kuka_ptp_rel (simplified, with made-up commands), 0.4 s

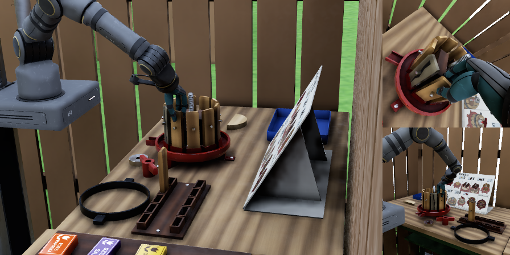R joints 42 47 31 86 18 54 -103, 520 -54 152, 0 -1 -100, 31 95 -1, 7, tips 13 30 104, 20 50 105, 6 50 104. Torso joints 576. Base. Camera 983 -1474 670, -27 90 -35, 96 27 -4

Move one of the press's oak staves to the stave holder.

PTP_REL {A1 0.61, A2 -5.16, A3 0.51, A4 1.39, A5 1.28, A6 1.33, A7 3.50}
GRIP(0.0)
SET_thumb({thumb_x 0.0, thumb_y -0.5, thumb_z 0.1})
SET_index({index_x 0.2, index_y -0.5, index_z -0.1})
SET_middle({middle_x 0.4, middle_y 1.4, middle_z 1.1})
